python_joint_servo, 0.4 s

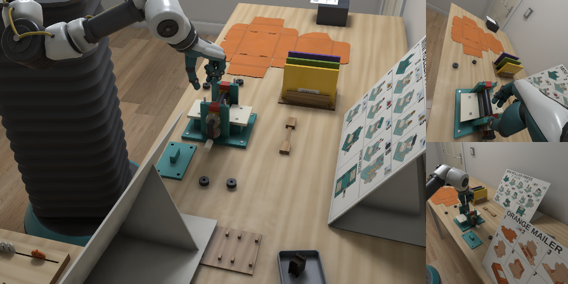R joints 16 43 100 64 -81 -29, 481 -377 160, 0 1 -100, 78 62 0, 26, tips 15 27 124, 24 68 125, 6 67 125, -10 40 66, -21 39 60. Torso joints 428. Base. Camera 523 -1340 720, -2 79 -61, 100 1 -1
arm.servo_j([0.281, 0.756, 1.739, 1.125, -1.405, -0.509])
arm.gripper.move(0.026)
arm.move_thumb(0.015, 0.027, 0.124)
arm.move_index(0.024, 0.068, 0.125)
arm.move_middle(0.006, 0.067, 0.125)
arm.move_ring(-0.010, 0.040, 0.066)
arm.move_little(-0.021, 0.039, 0.060)
torso.move(0.428)
base.move(0.000, 0.000, 0.000)

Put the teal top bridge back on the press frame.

arm.servo_j([-0.103, 1.013, 1.889, 0.909, -0.994, 0.159])
